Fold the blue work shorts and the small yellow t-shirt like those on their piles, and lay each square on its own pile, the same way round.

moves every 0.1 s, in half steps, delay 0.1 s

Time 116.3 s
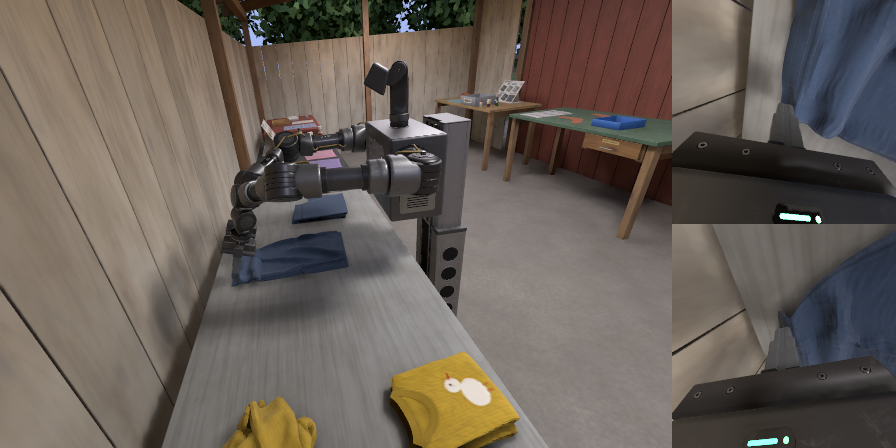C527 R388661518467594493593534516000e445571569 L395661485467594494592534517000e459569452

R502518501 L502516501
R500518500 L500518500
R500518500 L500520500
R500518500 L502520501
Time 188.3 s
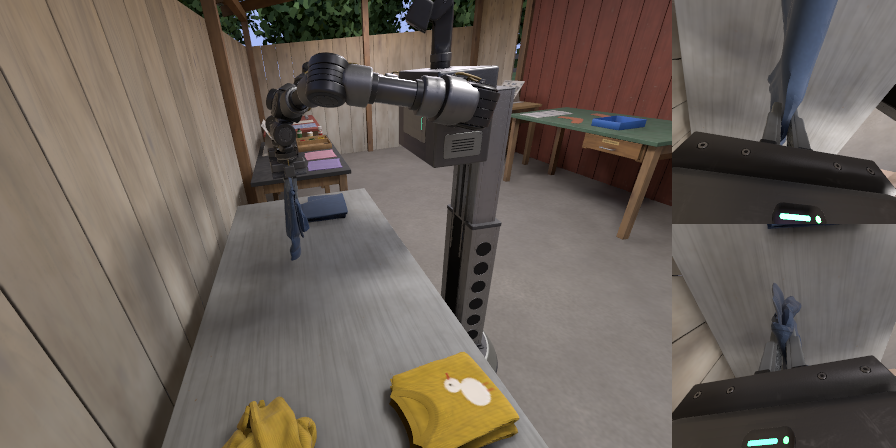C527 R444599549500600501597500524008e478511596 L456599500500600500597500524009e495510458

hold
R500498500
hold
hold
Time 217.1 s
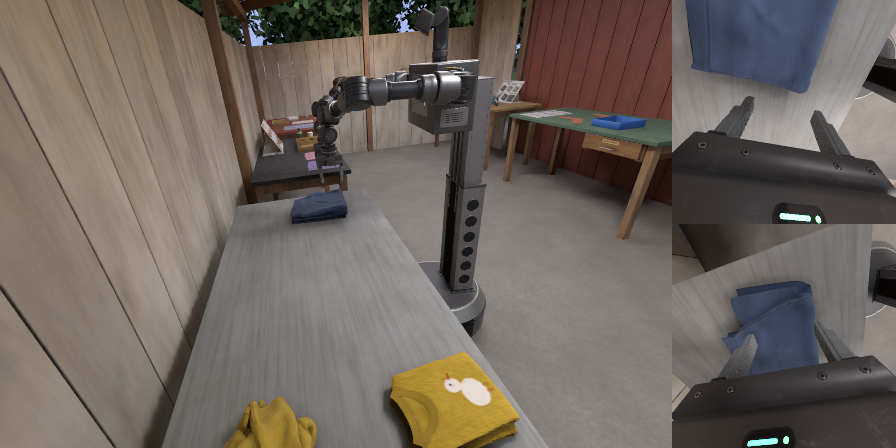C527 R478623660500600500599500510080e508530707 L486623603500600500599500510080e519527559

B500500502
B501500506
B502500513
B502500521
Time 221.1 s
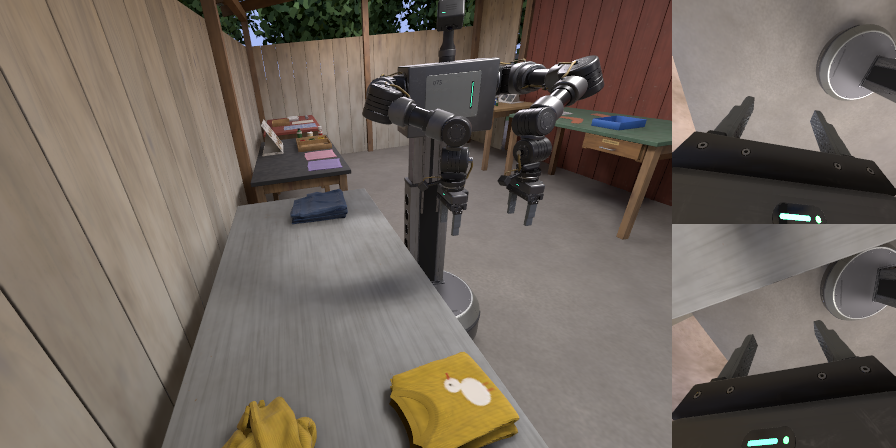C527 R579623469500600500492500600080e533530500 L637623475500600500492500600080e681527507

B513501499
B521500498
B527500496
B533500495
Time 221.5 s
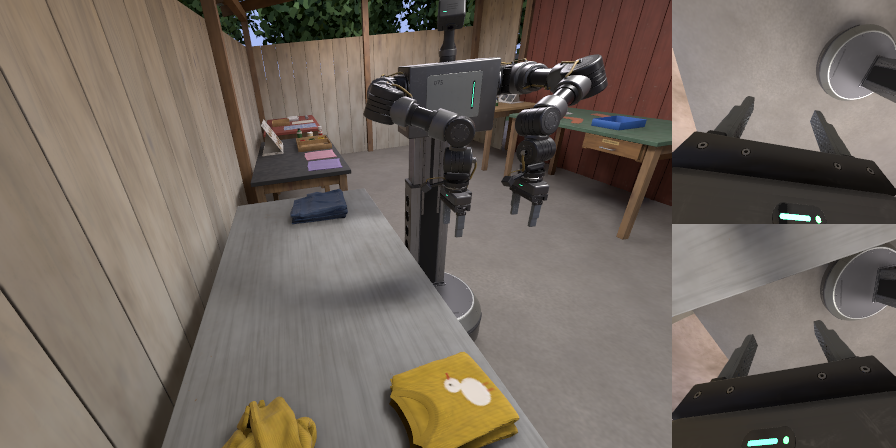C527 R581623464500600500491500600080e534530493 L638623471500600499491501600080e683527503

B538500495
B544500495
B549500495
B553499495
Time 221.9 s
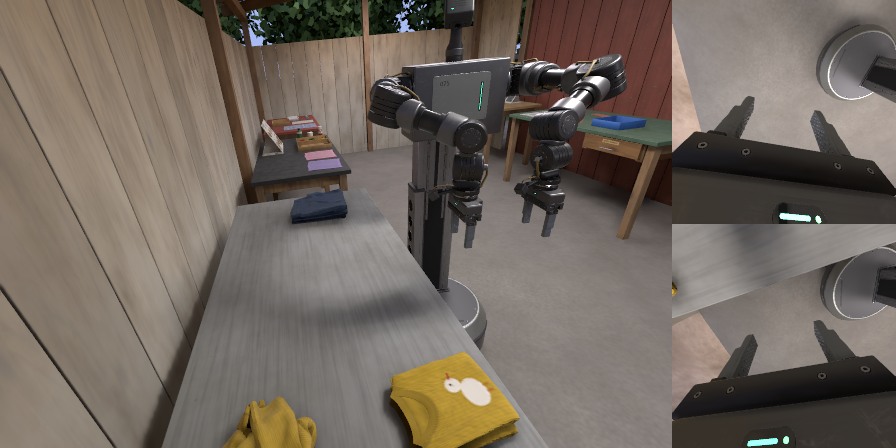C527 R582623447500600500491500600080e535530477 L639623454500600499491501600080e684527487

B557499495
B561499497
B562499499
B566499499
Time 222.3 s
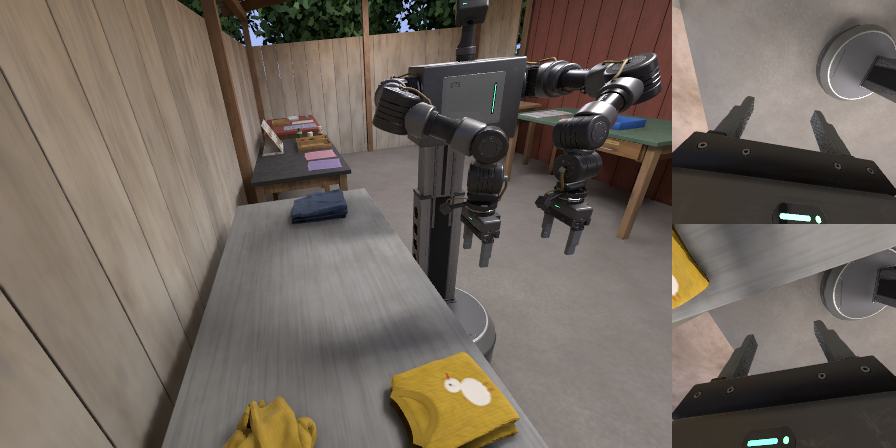C527 R583623423500600500492500600080e537530454 L640623430500600500491500600080e685527462

B567499500
B568499500
B569499501
B568499502
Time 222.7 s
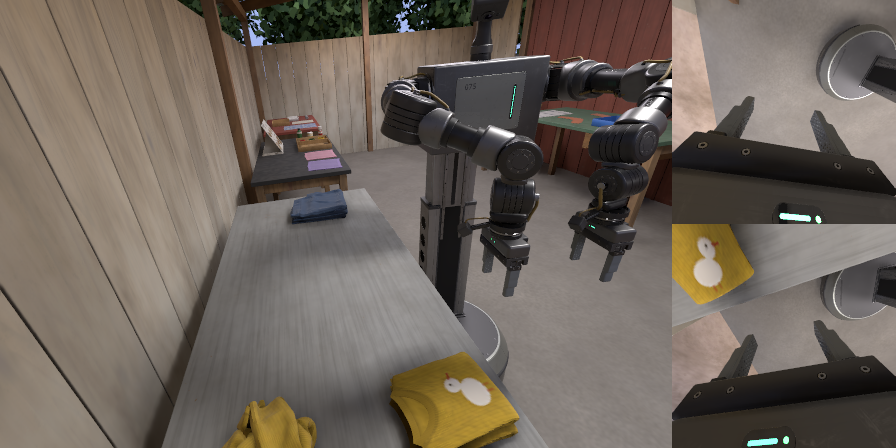C527 R585623394500600500492500600080e538530425 L642623401500600500492500600080e687527433

B568499502
B567500502
B564500503
B562500502
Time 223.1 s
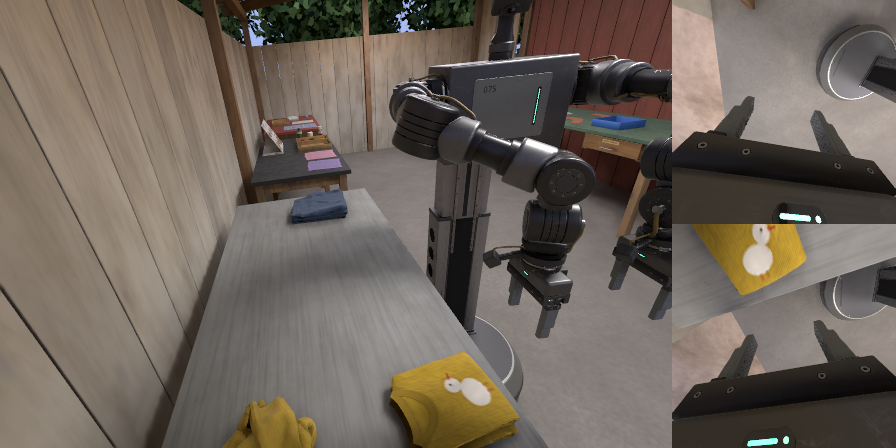C527 R587623365500600500492500600080e540530396 L644623372500600500492500600080e689527404

B559500500
B555500500
B551500500
B546500501
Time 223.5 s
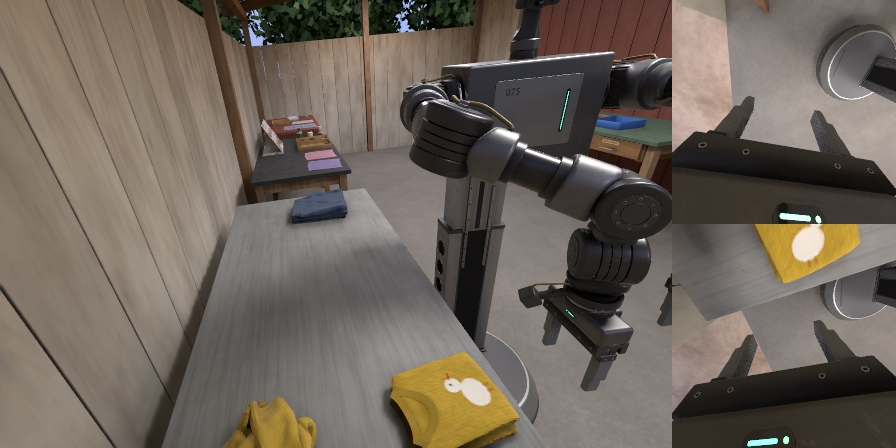C527 R589624339500600500492500600080e543530370 L646624346500600500491500600080e691527379

B541500501
B536500501
B530500500
B524500500
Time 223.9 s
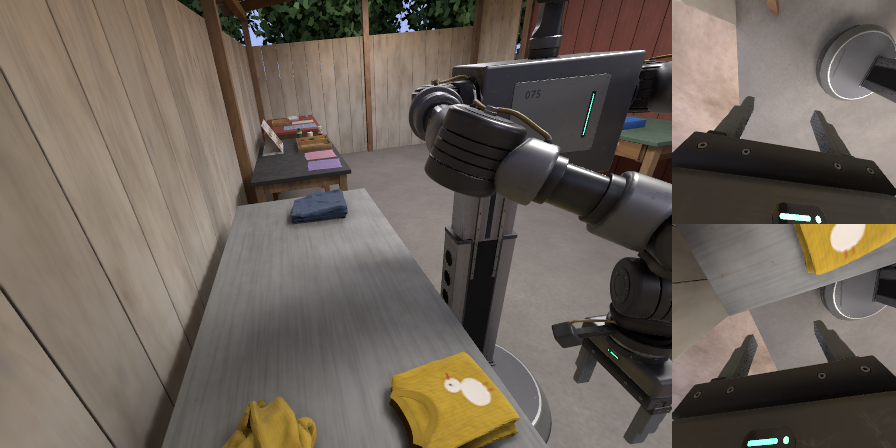C527 R591624321500600500491500600080e544530352 L648624328500600500491500600080e692527361

B517500500
B511500500
hold
B502500497
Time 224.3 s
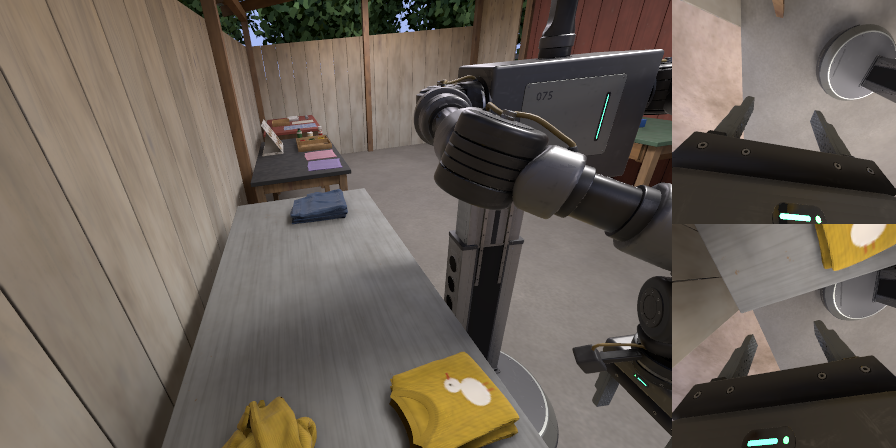C527 R591624313500600500491500600080e545530344 L649624320500600500491500600080e693527353

B503500490
B506499480
L497502497 B509499471
R495502496 L495502496 B512499464
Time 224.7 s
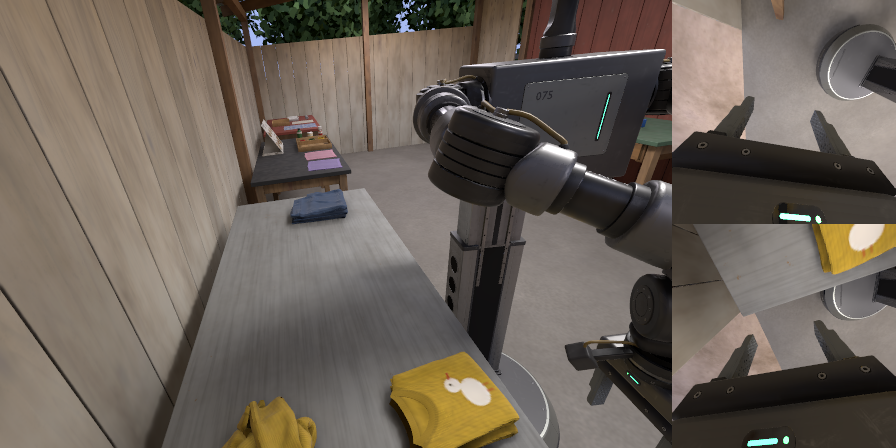C527 R588623314500600500494500600080e541530345 L645623319500600499494501600080e690527350

B514499457
R497500501 B516499449
L497498501 B518499443
B520498438
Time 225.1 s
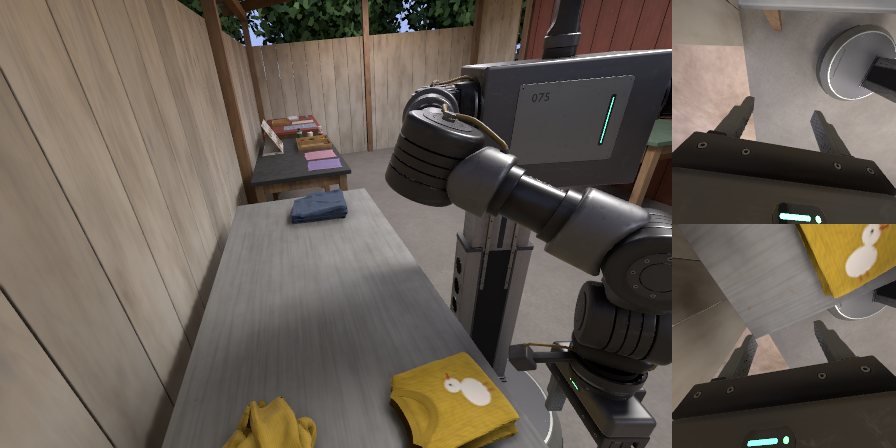C527 R569623313500600500507500600080e527530350 L626623311500600500507500600080e675527336

B522498432
B524498428
R497500501 B525498424
B525498421
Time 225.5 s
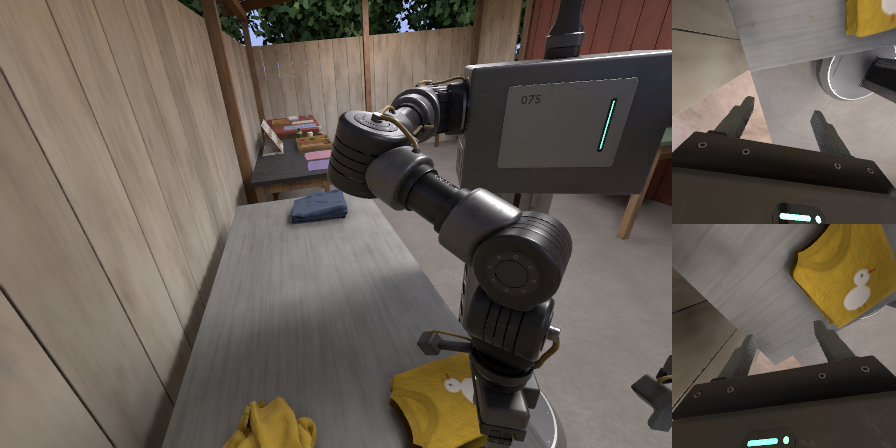C527 R540623317500600500527500596080e507530362 L595623303500600500527500596080e649527318

B526498418
L499498504 B526497417
B526497416
R497500501 B526497419
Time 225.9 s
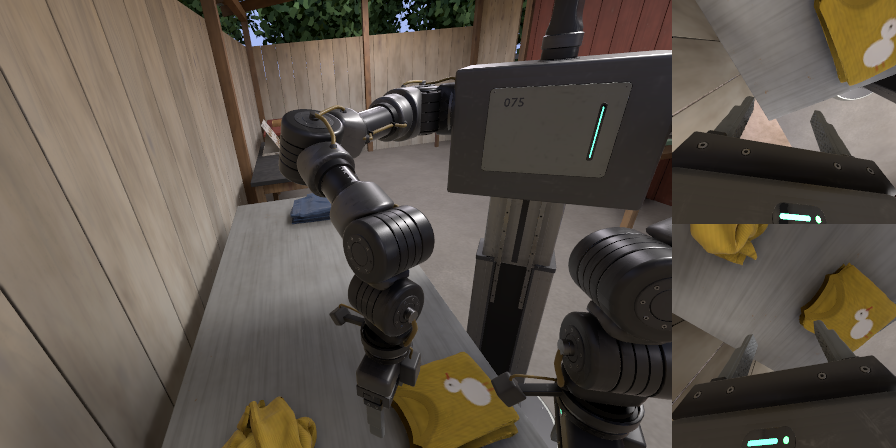C527 R507623331500600500550500587080e486530382 L557623303500600500550500587080e612527305

B526498422
B525498423
B524498423
B523498428
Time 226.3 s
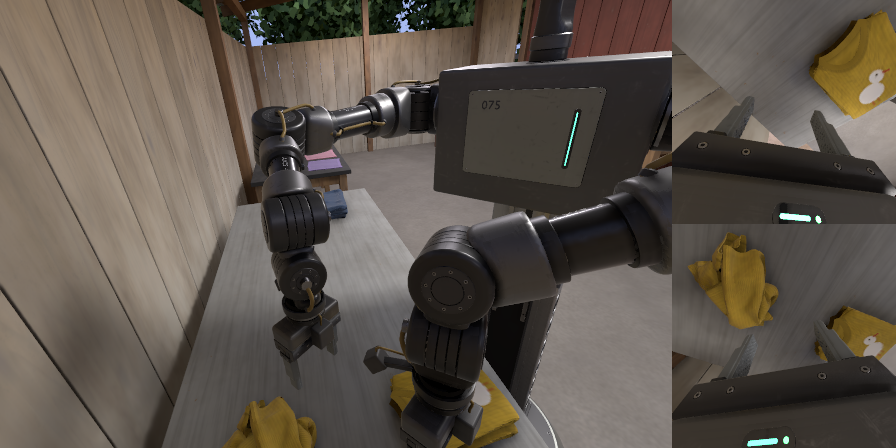C527 R478623351500600500569500572080e470530406 L521623312500600500569500572080e574527300

B521498433
B519498439
R503498499 L503500499 B517498444
B516498451
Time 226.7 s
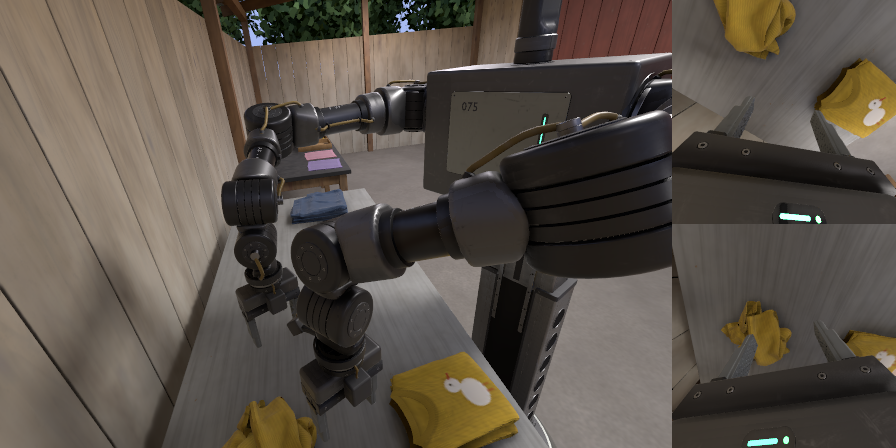C527 R458623373500600500583500556080e462530429 L492623327500600500582500557080e543527304

B513498458
R503500499 L503498499 B511499465
R503500499 B508499474
L503498499 B505499481
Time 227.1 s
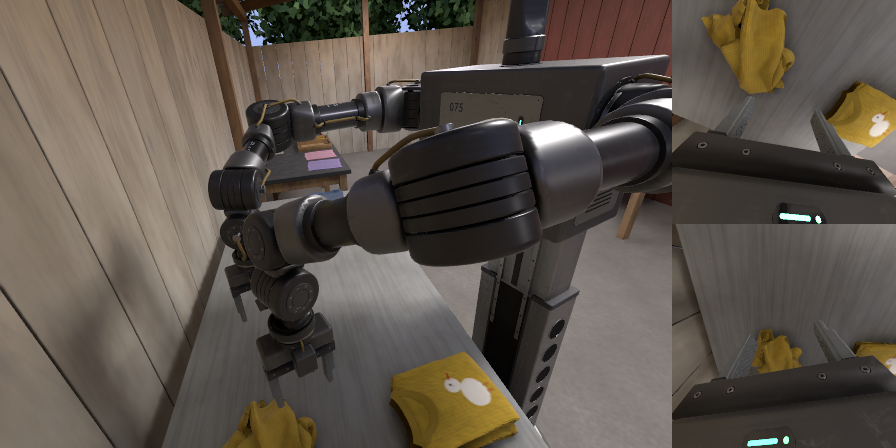C527 R448623389500600500589500545080e459530444 L476624339500600500589500546080e523527309

R503498497 B503499488
R503498497 L505498497
hold
L501500498
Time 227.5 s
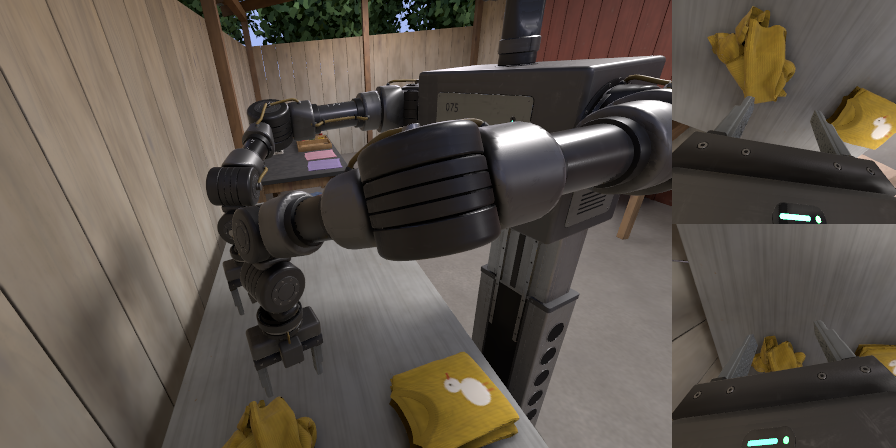C527 R446623393500600500591500542080e459530447 L472623342500600500591500542080e518527311

hold
hold
hold
hold
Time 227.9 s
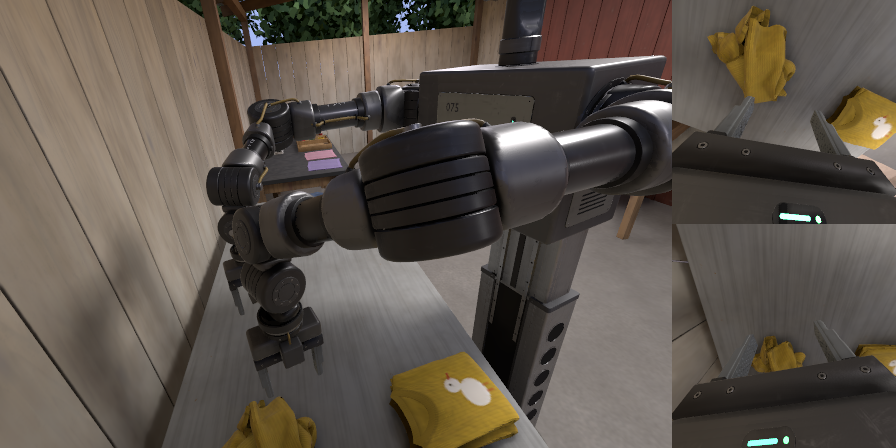C527 R446623393500600500591500542080e459531448 L472623342500600500591500542080e518527311

hold
hold
B504500500
B514500500
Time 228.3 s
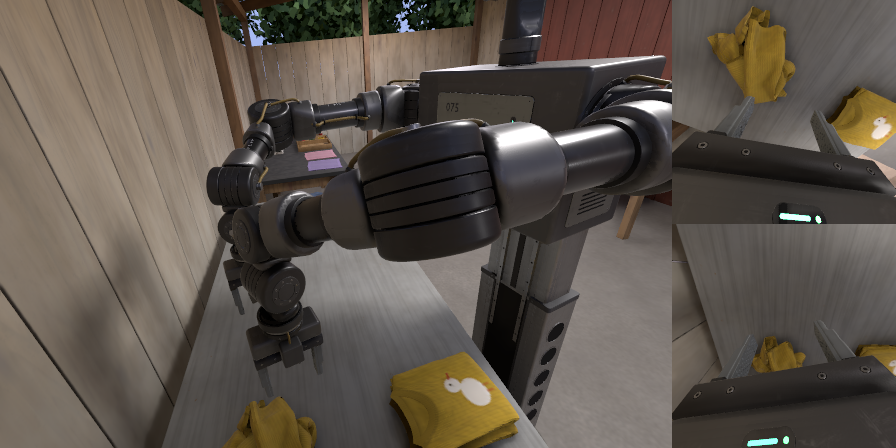C527 R446623393500600500591500542080e459531448 L472623342500600500591500542080e518527311

B525500502
B528500507
B519501511
hold
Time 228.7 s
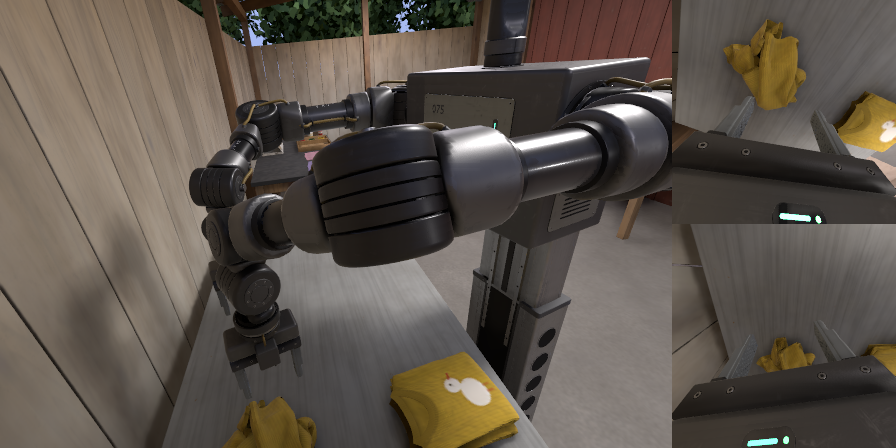C527 R436624392500600500591500541080e452530447 L461624340500600500591500541080e508527309

hold
hold
hold
hold
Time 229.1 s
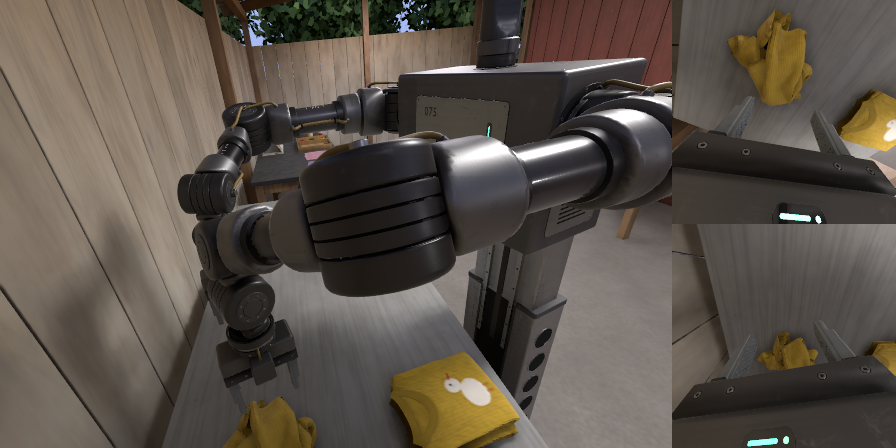C527 R437623388500600500590500543080e449530444 L463623336500600500590500543080e510526305

hold
hold
hold
hold
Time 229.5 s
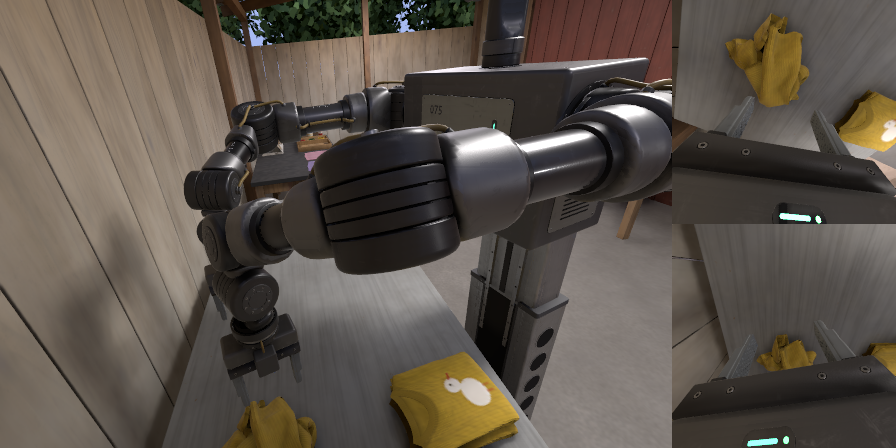C527 R436624389500600500591500542080e450531444 L462624338500600500591500542080e509527307

hold
R507496504 L506496506 B500500500
R501510503e500510500 L501510503e500510500
R496532499e500528500 L497532497e502526501
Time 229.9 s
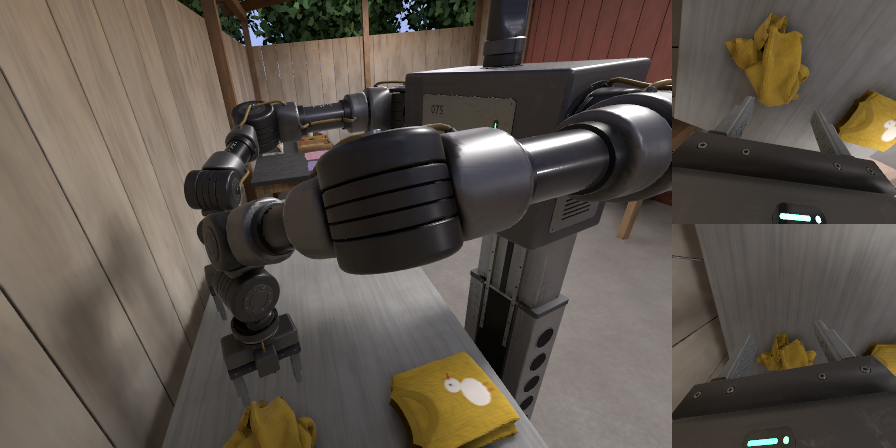C527 R437623389500600500591500542080e450531443 L463623338499600500591501542080e509527307

R497548497e500544500 L495546494e502542501
R499552497e500552500 L499552497e500552500
R502552501e500552500 L501552503e500554500
R503548503e500550500 L503550503e500552500
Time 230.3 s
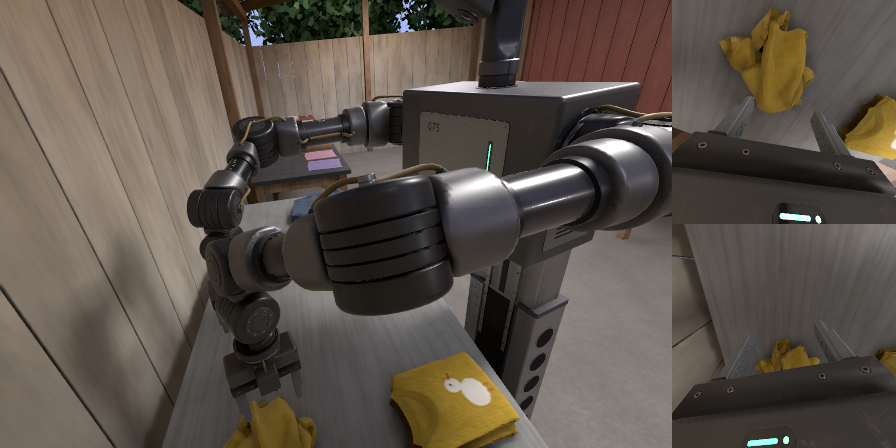C527 R437634389500600500591500542080e450539443 L463634337500600500591500542080e508535307

R502540501e500540500 L502540501e500540500
R498528499e500528500 L501526498e503528499
Re499514502 L498510499e501514498
hold
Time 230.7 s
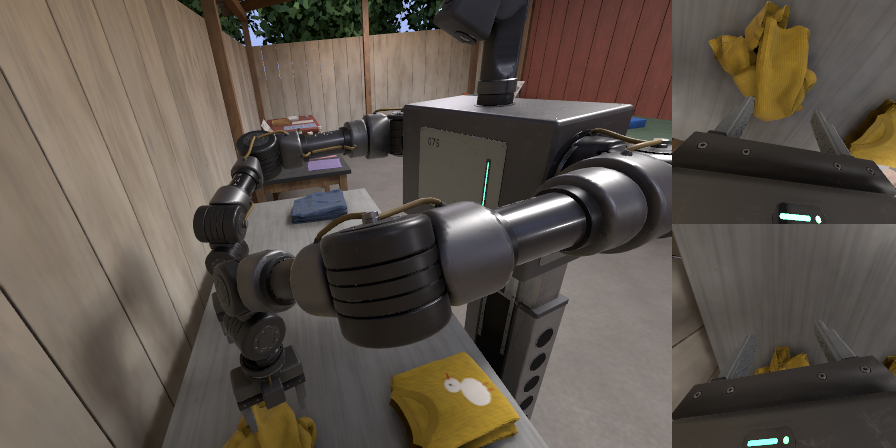C527 R437641389500600500591500542080e450547443 L463641338500600500591500542080e509544307

hold
R502498501
hold
R501502498498500499500
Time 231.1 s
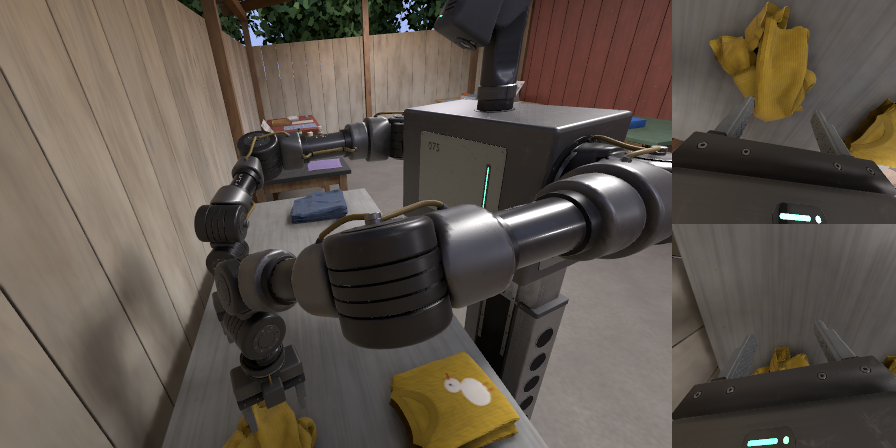C527 R437641389500600500591500542080e450548444 L463641338500600500591500542080e509544307

R504504495492502498500 L497502497499500504500
R506506494489502494500 L493500496498500506497
R509508490489502494500 L492500493500500508500
R513512485487502494500 L486502491500500508500
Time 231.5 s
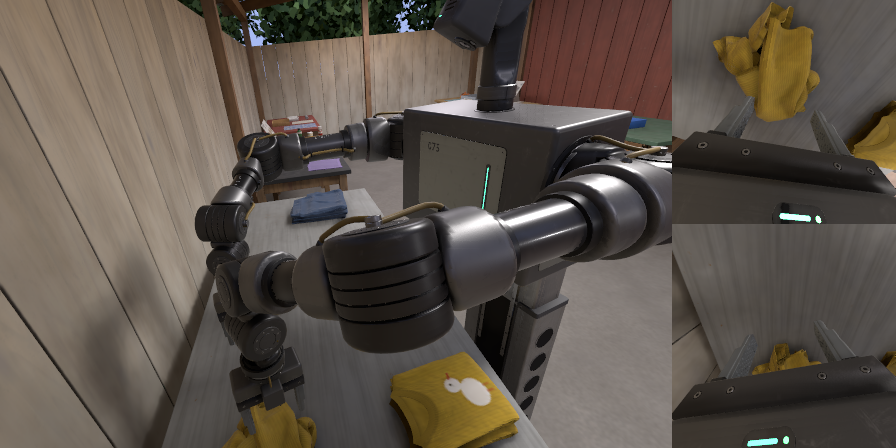C527 R438642388502600495591500541080e449549446 L462641337497600499591503542080e509544306

R518516483487502494500 L483502486500500508500
R519520481487502496500 L480502485498500508500
R519520479487502496500 L478502485498500508500
R522522478487502494500 L478504485498500508500
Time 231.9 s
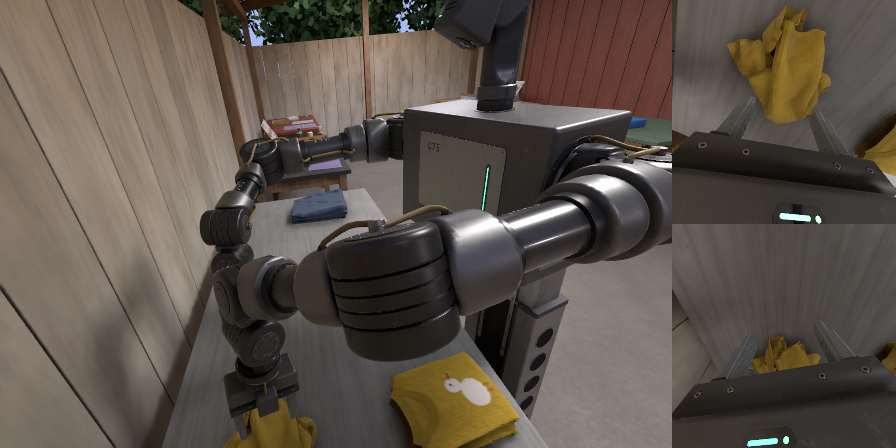C527 R441645384506599485592501540080e449553449 L458641334491600498590509542077e510545305

R522522478487502494500 L478504483500500508500
R522524476487502494500 L477502480500500508497
R522522476487502496500 L477502480498500506500
R522522478487504496500 L478502485498500506500
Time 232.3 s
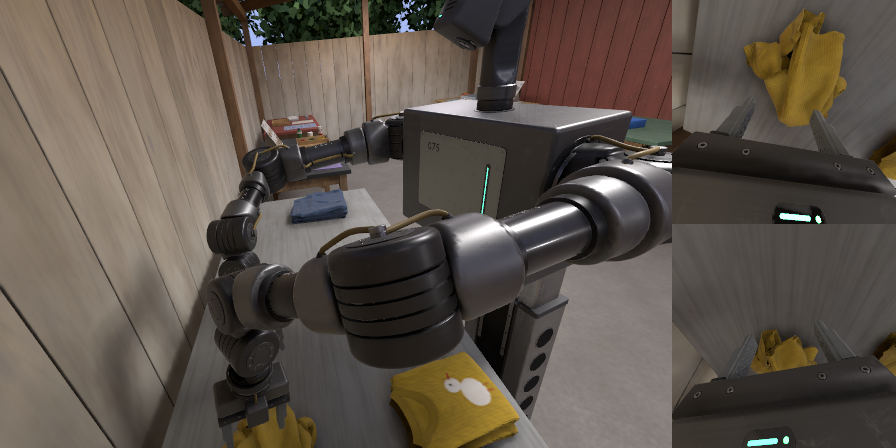C527 R446650379510597476592500538080e449559451 L453642331486599498590514542077e510546304

R519520481487504494500 L479502487498500508496
R518516483487502494500 L481500488500500508500
R516514484487502496500 L483500486500498508500
R513512485487502496500 L487502489500498508497
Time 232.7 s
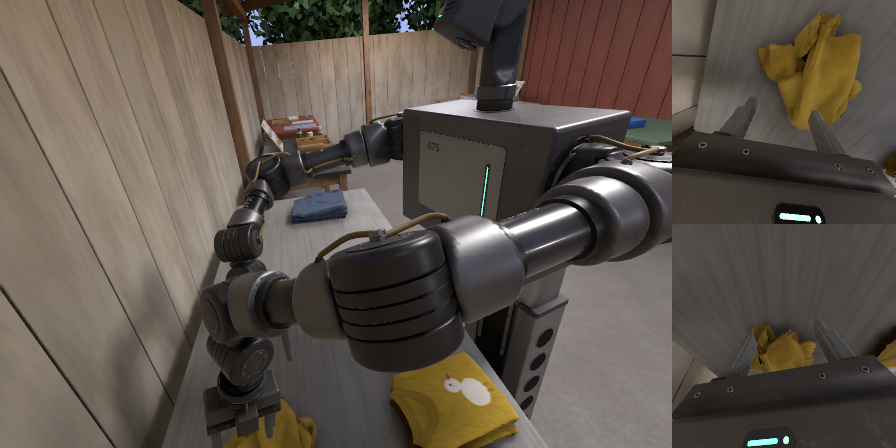C527 R450654375513594467593500536080e450565454 L448642328481598497589519542073e510547304

R510508488487502494500 L491502495498500508500
R506504494489502494500 L492500498498500506500
R503502499 L496498499499500504500
hold
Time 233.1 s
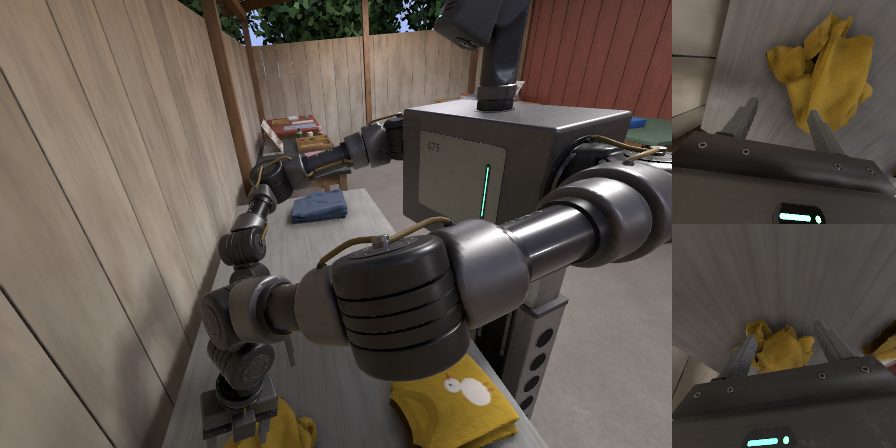C527 R452656373515590459594500535080e450570457 L446643326476597495587523542070e511547303

R501498498
hold
hold
R494500505500498500497 L505502506501500496496
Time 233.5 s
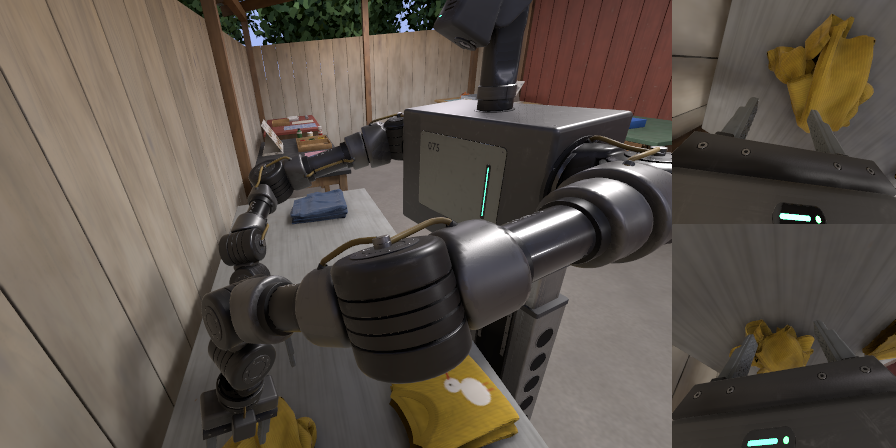C527 R452656373515590459594500535080e450570458 L446643326476597495587524542070e511547302

R487500507500496500495 L507504513502498492492
R477498512502494501500 L510506522502496492500
R468498515 L511508533502496492488
R461498517501496503500 L515510540500498492500e484502531
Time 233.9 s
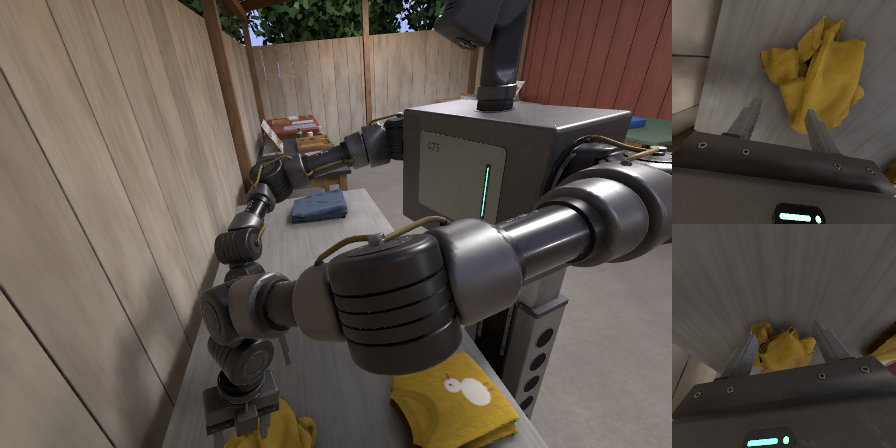C527 R448655375517590461593500538075e450569458 L448643330480598496588519544057e510548304

R456498520501496503496 L517510547500498492496e483502534
R454496521500496500500 L517512552502498492500
R454498521500496500497 L519516554503496490496
R459498518502494501500 L519516554503496490500
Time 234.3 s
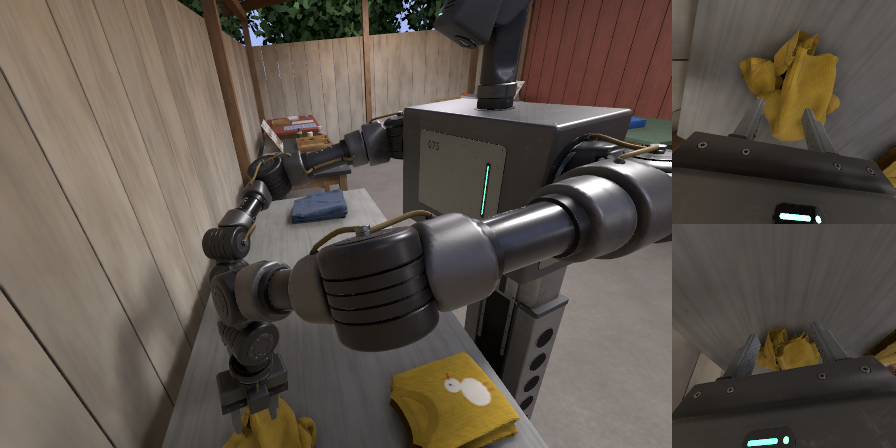C527 R439655379517591461591500540068e450567458 L452646340486599497588513546049e507549311

R466498514 L520516557502498492496
R473498512501496503500 L521518553502498492500
R482500509501496503500 L518518550500498492496
R492500504 L515518545500496492500
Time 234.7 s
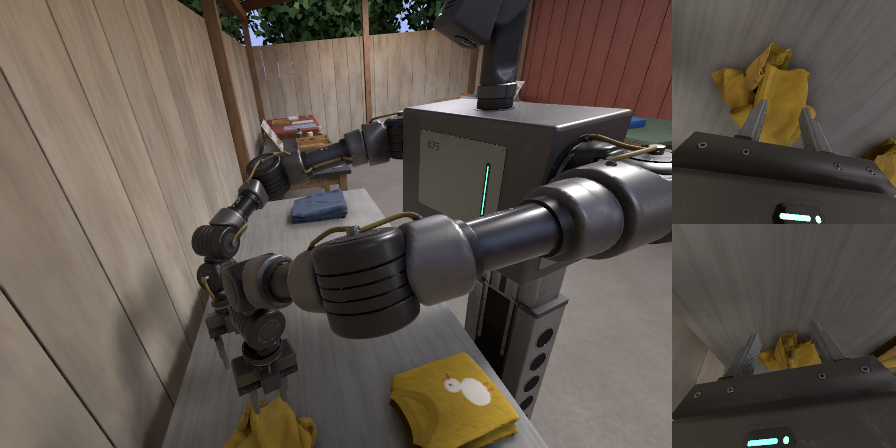C527 R432655382518591463590500544068e450565456 L455650351492600499587507548041e505553318

R497500501500498500497 L514520536502496492495
R500500500500500500497 L511520526503496490500
L509520518502498492500
L505522510
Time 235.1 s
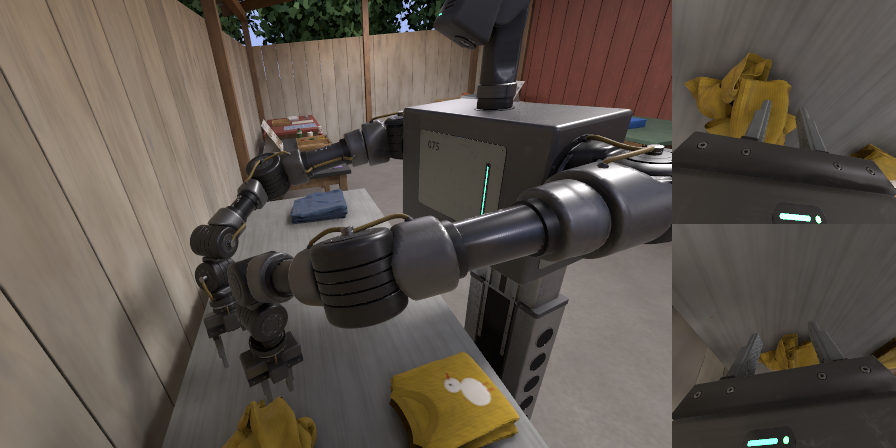C527 R431655382518591463590500544065e450565455 L458654358499600500586501550036e503557326

L503524505501500498500
L501530503
L502532501
L502534501
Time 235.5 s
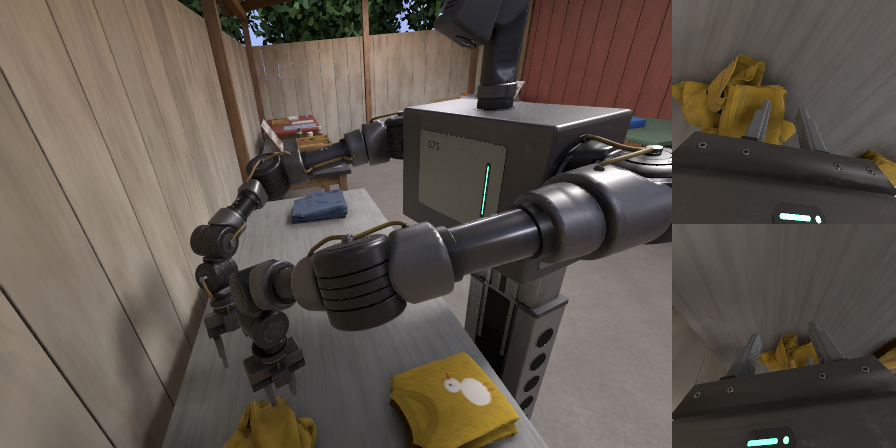C527 R431655382518591463590500544065e450565456 L459660359500600500586499550036e503561329

L502534501
L500532500
L499528502
L499518502
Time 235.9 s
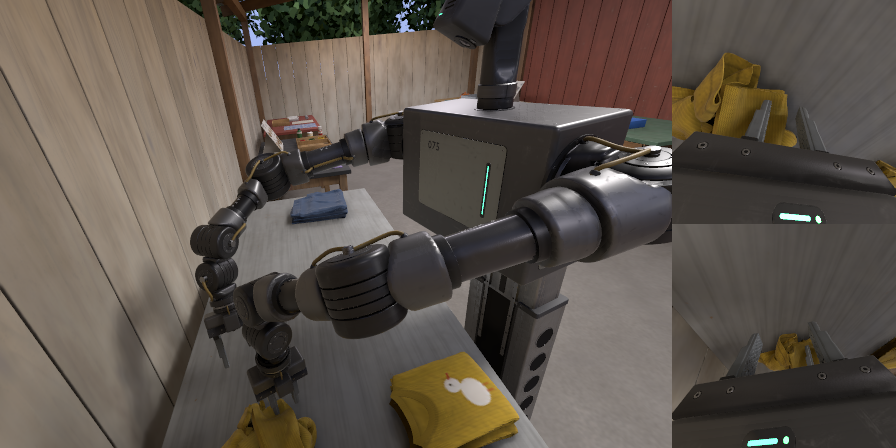C527 R431655382518591463590500544065e450565456 L459667359500600500586500550036e504566331

L502512501
hold
hold
L500502500
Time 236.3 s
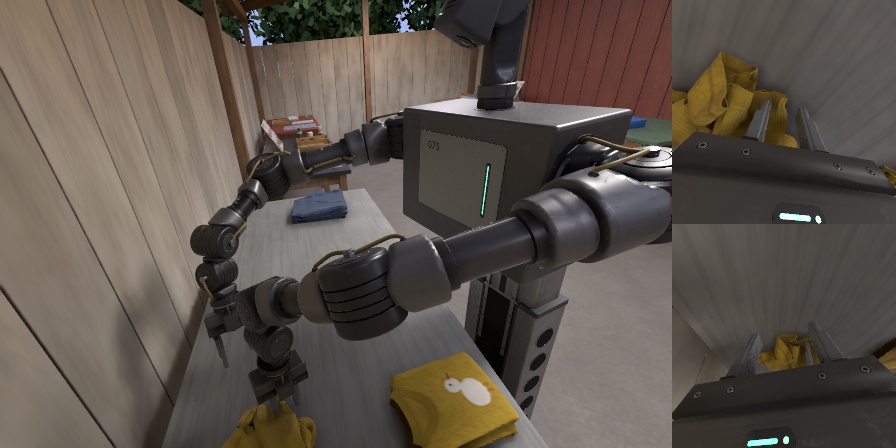C527 R431655382518591463590500544065e450565456 L459669360500600500586500550036e504568332

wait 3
L503504499
hold
L500502500
hold
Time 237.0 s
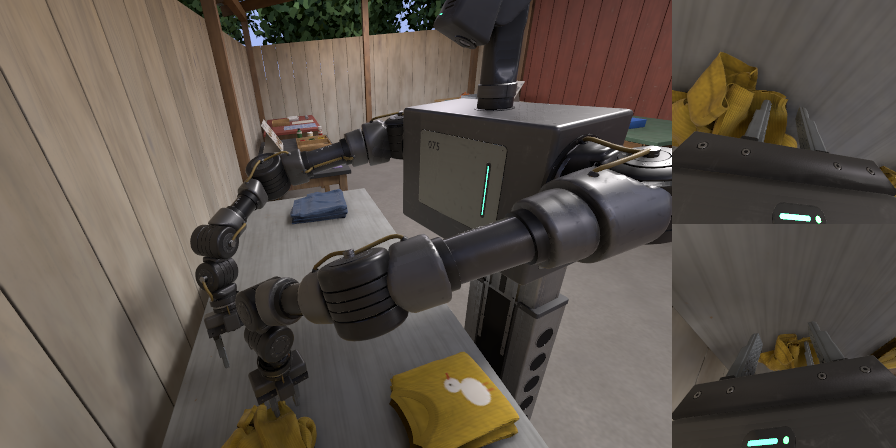C527 R431655382518591463590500544065e450565456 L459669360500600500586500550036e504568332

L501504498500500500493
hold
L502502501
hold
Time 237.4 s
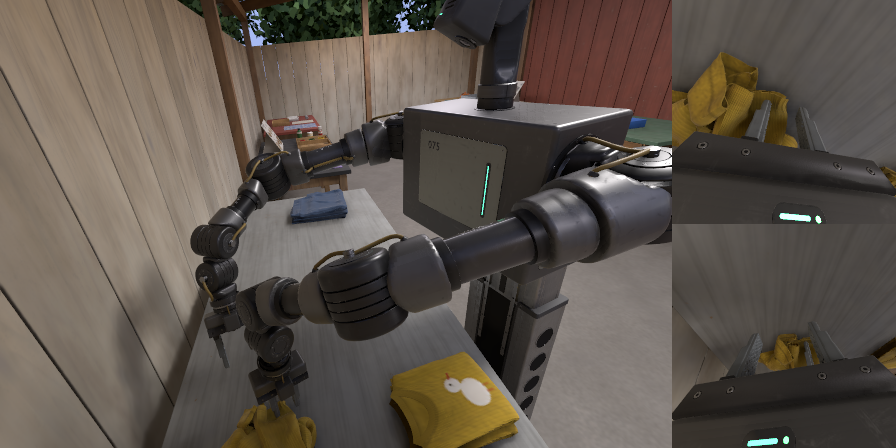C527 R431655382518591463590500544065e450565456 L459669360499600500586501550032e504569332

L502502501501500498495
hold
L502504501501500498493
hold
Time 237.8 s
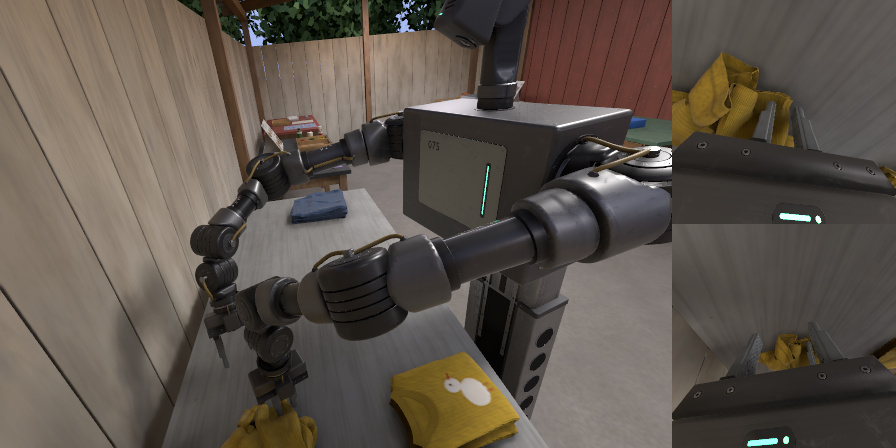C527 R431655382518591463590500544065e450565456 L459669360500600500586500550024e504568332

hold
L502502501
L502502501500500500496
L502504501
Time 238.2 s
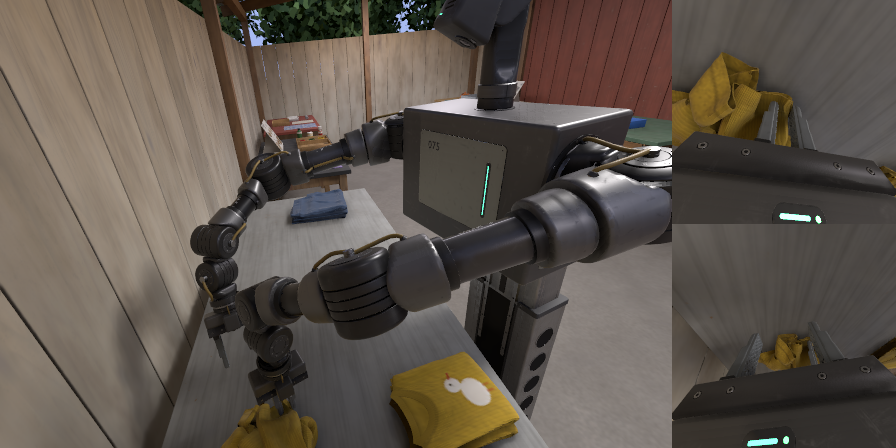C527 R431655382518591463590500544065e450565456 L459669360500600500586500550014e504569333

L503504499500500500495
hold
L502502501503500499497
hold
